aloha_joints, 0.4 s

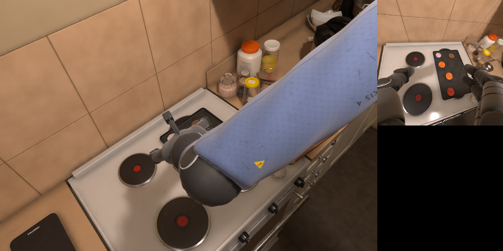R joints 151 0 -127 113 -68 11 -67, 747 7 1260, 62 -33 -71, -31 -94 16, 114, tips 0 -72 177, 15 65 178, -15 65 178. Torso joints 652. Base. Camera 371 253 1836, 52 -39 -76, -68 -73 -10
[2.637, 0.001, -2.208, 1.976, -1.187, 0.195, -1.169, 0.75, 0.000, -0.072, 0.177, 0.015, 0.065, 0.178, -0.015, 0.065, 0.178, 0.652, 0.000, 0.000, 0.000]

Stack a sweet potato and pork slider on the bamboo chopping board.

[2.518, 0.143, -2.270, 1.983, -1.067, 0.221, -1.309, 0.56, 0.000, -0.059, 0.176, 0.015, 0.046, 0.177, -0.015, 0.046, 0.177, 0.653, 0.000, 0.000, 0.000]
